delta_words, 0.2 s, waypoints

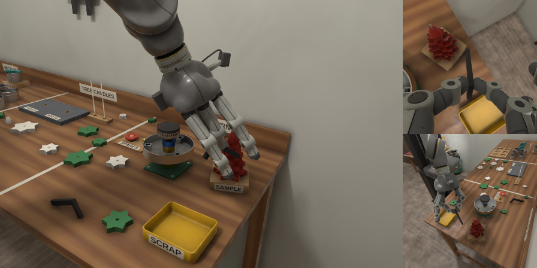R 38 268 531, 43 89 15, 44 -6 -90, 1, tips 0 -12 175, 30 95 176, 0 12 177, -30 95 176. Camera 1239, 2 43 90, 100 -5 0

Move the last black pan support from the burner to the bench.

R right 4 down 10 near 6 tipaway 1 ccw 5 tipright 3 close 1t500520489i500500500m500467482r500500500
